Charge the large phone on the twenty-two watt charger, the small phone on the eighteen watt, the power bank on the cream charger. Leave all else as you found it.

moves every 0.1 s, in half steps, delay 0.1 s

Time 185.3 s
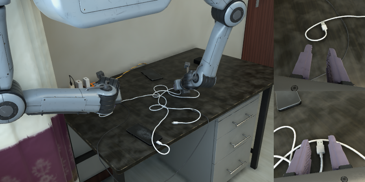C527 R546654559486553584599500516035e580547493 L461635488485572568598500522030e411574395

R500504500
R500502500
Re497498507
hold
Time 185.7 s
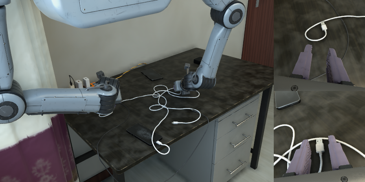C527 R546654559486552584599500516035e579547493 L461635488485572568598500522030e411574395

hold
R500502500499500498465
hold
hold
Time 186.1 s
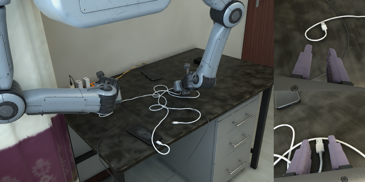C527 R546654559487553584599500516035e579547493 L461635488485572568598500522030e411574395

hold
hold
hold
hold
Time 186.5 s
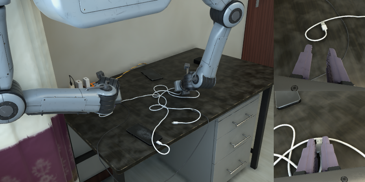C527 R545654559486553584599500516014e579547493 L461635488485572568598500522030e411574395

hold
R503488488
R505468479
R504434485
R502410496
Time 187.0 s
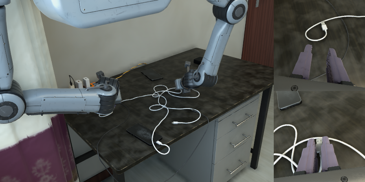C527 R546646556487553584599499516014e584540495 L461635487485572568598500522030e411574395

R501418502
R498440501
R497464500501500502500
R500484500
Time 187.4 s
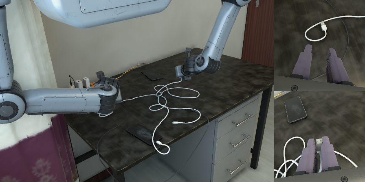C527 R546633556487553584599499516014e589530500 L461635488485572568598500522030e411574395

R500494500
R500498500
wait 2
B501500504
B503501516
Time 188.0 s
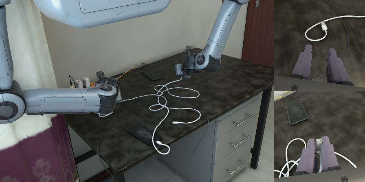C527 R546632556487553584599500516014e589529501 L461635487485572568597500522030e411574395

B506502533
B510503548
B512504559
B513505564
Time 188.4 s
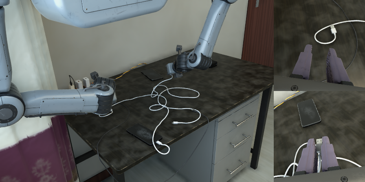C527 R527632564477553582596500527014e573529517 L451635487477572566594500533030e411574388

B513505564
B512504559
B510503550
B507502536
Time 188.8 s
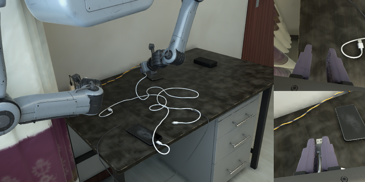C527 R493632573462553576589500545014e548529535 L432635483465572560586500550030e412574379

B504501520
hold
hold
hold
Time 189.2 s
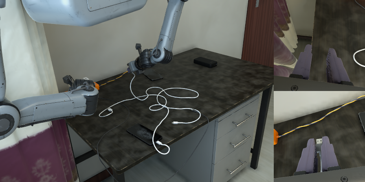C527 R483632575458553574587500549014e543529538 L428635481462572558584500555030e413574377

hold
hold
hold
hold
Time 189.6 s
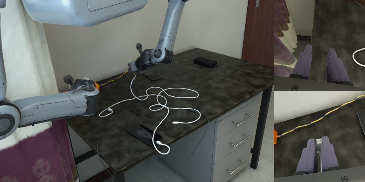C527 R484632575458553574587500549014e543529538 L428635481462572558584500555030e413574377

R484498499488508504500
R467496499473518507500
R451494501460526509500
R442494498453532509500
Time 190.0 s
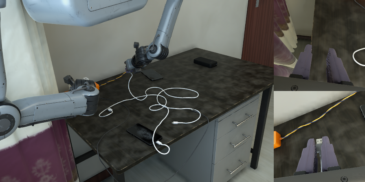C527 R477631574464564568592512537014e542523542 L428635481462572558584500555030e413574377

R438494496451534511500
R438492493449534512500
R438490493448534510500
R438490493448534510500
